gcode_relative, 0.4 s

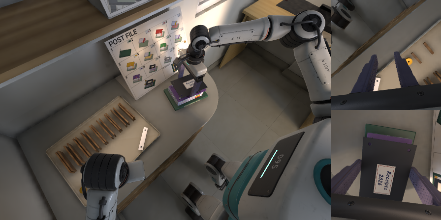R 539 -160 914, 0 0 -100, 94 -33 0, 107. L 420 299 937, 0 0 -100, 57 82 0, 38. Camera 329 249 1507, 28 -36 -89, -72 -69 5

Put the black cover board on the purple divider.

T1 G91 G1 X2.8 Y5.7 Z-17.2 A0.0 B0.0 C0.0 S101.0
